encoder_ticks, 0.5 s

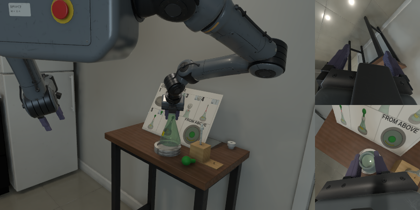R joints 54 50 -83 111 -38 -50 -69, 514 -174 1035, 59 10 -80, 17 -99 -1, 36. L joints 16 -7 36 89 48 -98 5, 452 404 949, 24 -27 -93, 97 -2 25, 94. Torso joints 619. Base. Camera -491 -341 1343, 94 22 -25, 24 -97 5
2667,2615,1100,3314,1612,1480,1268,36,2231,1966,2463,3061,2589,932,2107,94,619,0,0,2048

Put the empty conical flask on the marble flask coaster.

2661,2617,1092,3309,1634,1481,1252,26,2231,1966,2463,3061,2589,932,2107,94,619,0,0,2048
